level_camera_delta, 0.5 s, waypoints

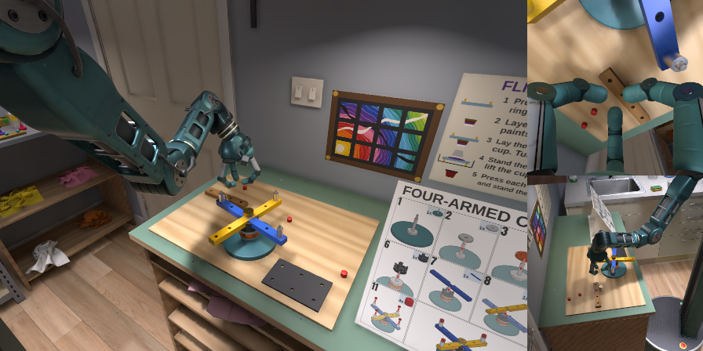R -81 438 709, 1 100 -1, -99 1 16, 21, tips 0 -19 136, 16 9 136, -17 10 136. Base. Camera 547, -1 50 87, 100 1 0

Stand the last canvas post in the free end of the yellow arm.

R456547523500485501501t500500500i500500500m500500500 B500500500
